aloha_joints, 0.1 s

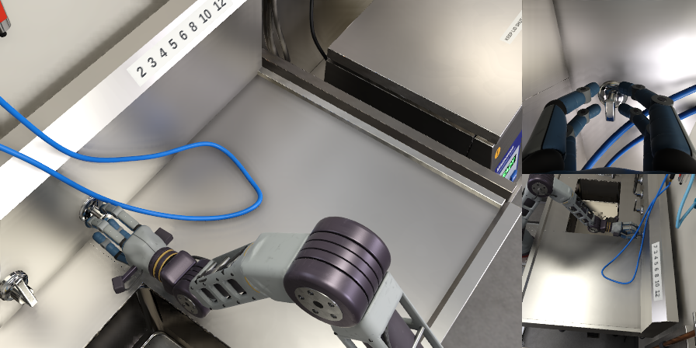R joints -7 31 118 8 -50 -4, 1023 59 87, 99 1 -15, 15 0 99, 26, tips 18 -21 147, 18 21 146, -18 22 146, -18 -21 146. Torso joints 372. Camera 392 385 1189, 35 -45 -82, -80 -61 0
[-0.118, 0.542, 2.052, 0.143, -0.879, -0.073, 0.21, 0.018, -0.021, 0.147, 0.018, 0.021, 0.146, -0.018, 0.022, 0.146, -0.018, -0.021, 0.146, 0.372]

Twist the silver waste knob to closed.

[-0.101, 0.543, 2.050, 0.121, -0.876, -0.061, 0.21, 0.018, -0.021, 0.147, 0.018, 0.022, 0.146, -0.018, 0.022, 0.146, -0.018, -0.021, 0.147, 0.372]
